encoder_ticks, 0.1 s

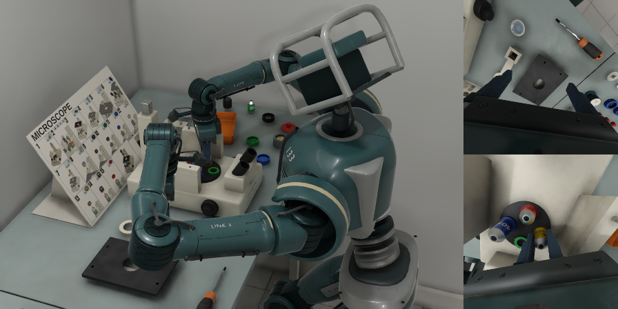R joints 88 48 -84 109 -89 94 -150, 432 -191 103, 0 0 -100, 52 -85 0, 23. L joints 104 44 -89 115 -76 96 -85, 392 154 180, 1 0 -100, -39 92 0, 110. Torso joints 298. Base. Camera -169 1226 1161, 29 -77 -56, -94 -34 -1
3053,2592,1087,3293,1031,3121,344,23,3235,2550,1041,3357,1181,3140,1077,110,298,0,0,2048

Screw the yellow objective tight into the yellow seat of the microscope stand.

3056,2593,1084,3294,1032,3119,660,0,3236,2551,1041,3357,1181,3141,1077,110,297,0,0,2048
